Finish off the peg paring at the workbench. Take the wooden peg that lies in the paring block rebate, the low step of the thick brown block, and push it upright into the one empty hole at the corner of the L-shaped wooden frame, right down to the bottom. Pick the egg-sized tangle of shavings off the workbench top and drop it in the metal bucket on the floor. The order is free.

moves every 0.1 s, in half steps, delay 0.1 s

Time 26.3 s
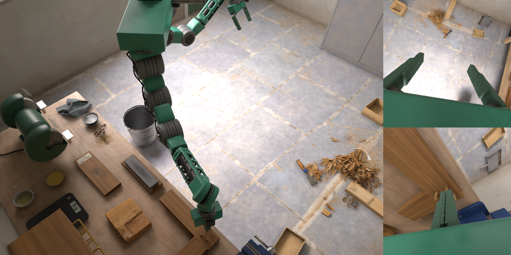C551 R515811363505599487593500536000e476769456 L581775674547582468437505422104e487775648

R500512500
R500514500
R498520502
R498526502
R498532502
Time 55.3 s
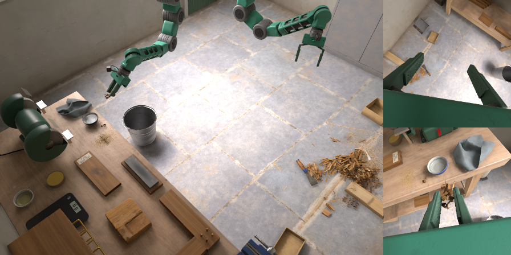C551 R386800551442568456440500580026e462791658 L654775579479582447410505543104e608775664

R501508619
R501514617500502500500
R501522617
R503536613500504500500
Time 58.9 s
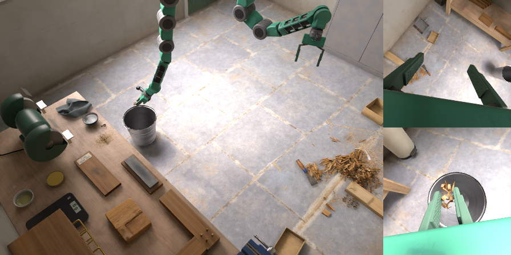C551 R388937662433574507510500599026e456799664 L654775579479582447410505543104e608775664

R498502500e496502498 L500502500
R498512500e496512498 L500512500e500512500
R500528500500502500500e498528500 L500528500e500528500
R502544500e471536493 L500544500e498542502
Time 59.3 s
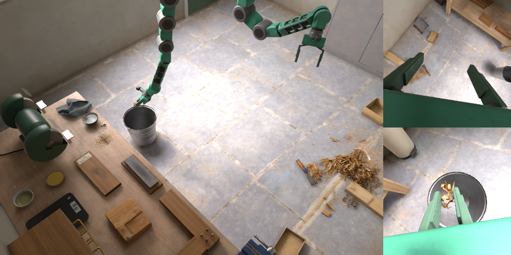C551 R387939662433574507510500599026e455800664 L654776579479582447410505543104e608776664

R500554500e451536488 L500552500e498548502
R496556500e466540494 L498556500e498550502
R496554500e490544499 L498552500e498550502
R504554500e502546500 L502546500e500548500
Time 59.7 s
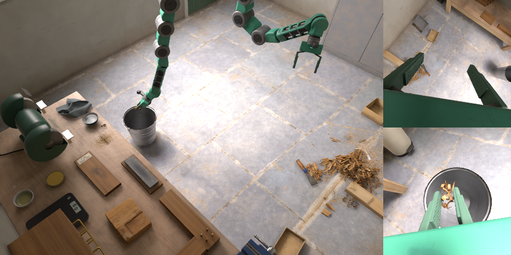C551 R387950662434575507511500599026e449811662 L653789579479582447410505543104e607788664

R504548500e504546500 L502538500e502544498
R500532500e553550512 L500526500e504536496
Re551528512
hold
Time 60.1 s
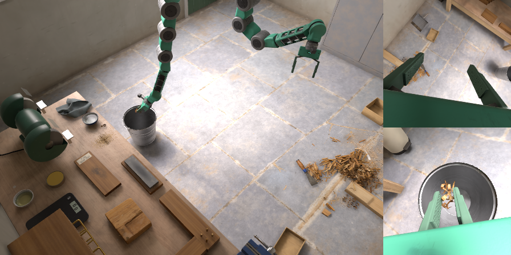C551 R388958662434574507511500599026e456820664 L654795579479582447410505543104e608796664

R500498498 L500500500
hold
hold
R504502500500500500540
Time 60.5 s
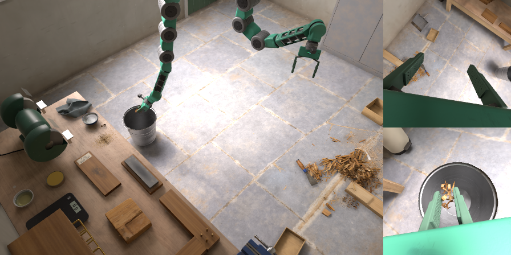C551 R387957662433574507511500599026e455819663 L653795579479582447410505543104e608795664

R504500500500500500540
R498498500500500500540
R498500500500500500540
R500502500500500500540
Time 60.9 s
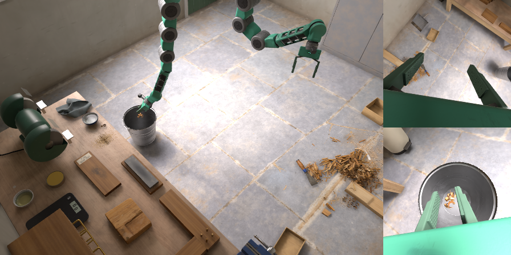C551 R388957662433574507511500599043e455819663 L654794579479582447410505543104e608795664

R500500500500500500533
hold
hold
hold
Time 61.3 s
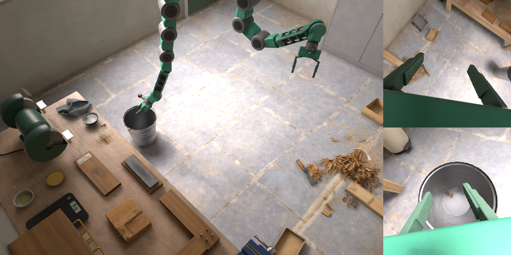C551 R388957662433574507511500599076e455819663 L654794579479582447410505543104e608795664

hold
R500496502500500500528
R502484502
R506468501
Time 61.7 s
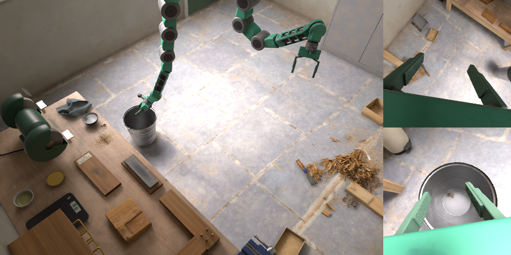C551 R387956662433574507511500599089e461820665 L653795579479582447410505543104e608795664

R508450499
R506436497
R502424496
R504418498
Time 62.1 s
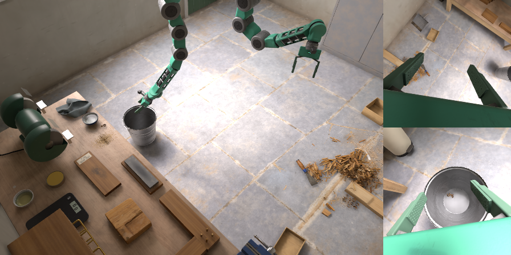C551 R389943662434574507511500599104e481817670 L654795579479582447410505543104e608795664

R506410499
R508408499
R506414501
R504424500
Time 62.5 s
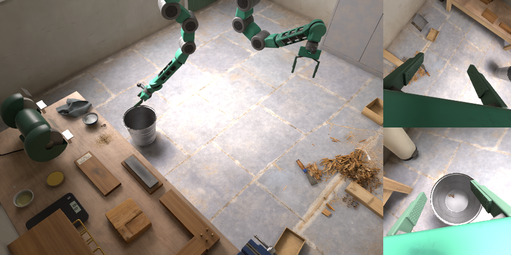C551 R391925662434574507511500599104e492806673 L654794579479582447410505543104e608795664

R502440500
R502458502e525478507
R502476502e518492504
Re508498501
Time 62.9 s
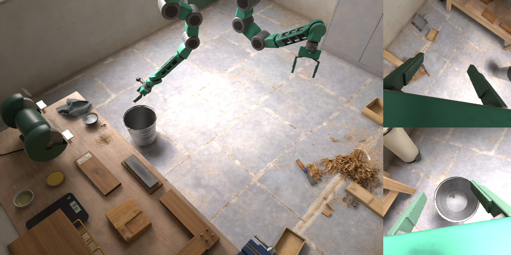C551 R391915662433574507511500599104e497800674 L654795579479582447410505543104e608796664

hold
hold
hold
hold
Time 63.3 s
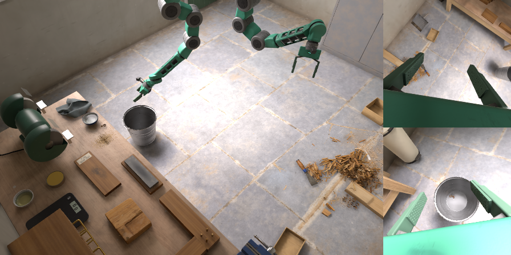C551 R391915662433574507511500599104e497800674 L654795579479582447410505543104e608796664

hold
R500500500
hold
hold
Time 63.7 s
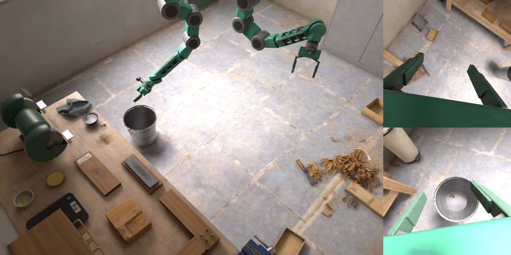C551 R391915662433574507511500599104e497800674 L654795579479582447410505543104e608796664

hold
hold
hold
hold
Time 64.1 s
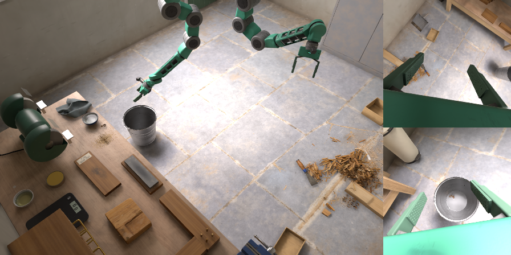C551 R391915662433574507511500599104e497800674 L654795579479582447410505543104e608796664

done
